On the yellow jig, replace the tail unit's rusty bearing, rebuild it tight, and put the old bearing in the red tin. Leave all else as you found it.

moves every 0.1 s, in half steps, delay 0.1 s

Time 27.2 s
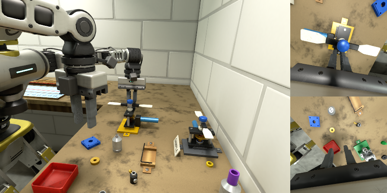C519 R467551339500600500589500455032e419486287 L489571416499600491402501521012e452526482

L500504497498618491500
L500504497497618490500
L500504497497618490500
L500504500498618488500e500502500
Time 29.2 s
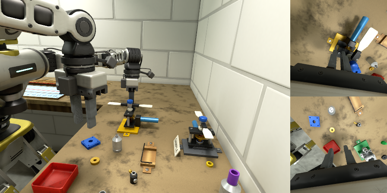C519 R467551339500600500589500455032e419486287 L488571415499600490500490400012e452529481

L503506500497618487500
L503506497498608488500
L502504496498568494500e500500500
L502504496499524498500
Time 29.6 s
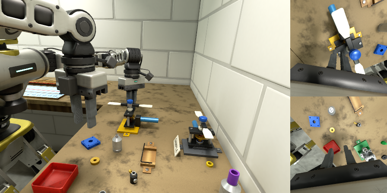C519 R467551339500600500589500455032e419486287 L488571416499600491427493432012e452530482

hold
hold
L503506497
L503506497498500501488
hold
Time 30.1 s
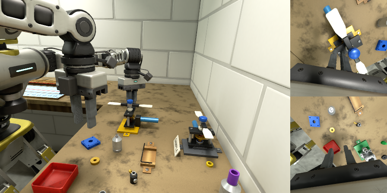C519 R467551339500600500589500455032e419486287 L488571416499600491424493436012e452529481

hold
hold
L504508499500490500500
L504508499500448503500
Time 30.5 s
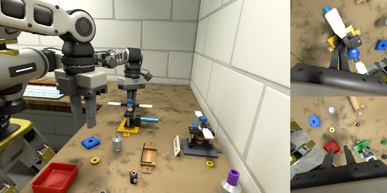C519 R467551339500600500589500455032e419486287 L488571416498600490424492436005e452529481

L504508499501404507500
L504508499502384512500e500496503
L504508499502380512500
L504508502502380512500
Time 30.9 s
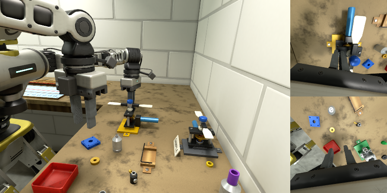C519 R467551339500600500589500455032e419486287 L488571415499600490483490402005e452529482

L504508502502380512500
L505508503502380512500
L504508505502380512500e500496503
L504508505502378512500e498494504
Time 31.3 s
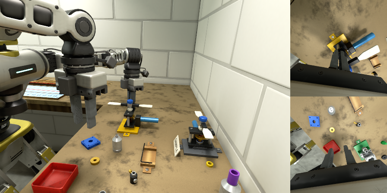C519 R467551339500600500589500455032e419487287 L488571415499599490566493425005e452529481

L504508505502378512500e498496501
L502508506502380512500
L502508506503380513500
L500508506503378513500
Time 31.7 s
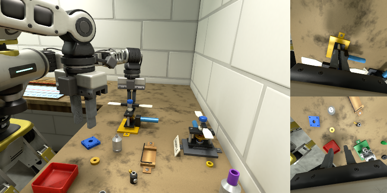C519 R467551339500600500589500455032e419486287 L489571415500599490600501505005e452528482

L500508506503378513500e499494498
L500508506503380513500
L500508506503380513500
L498508504502380514500
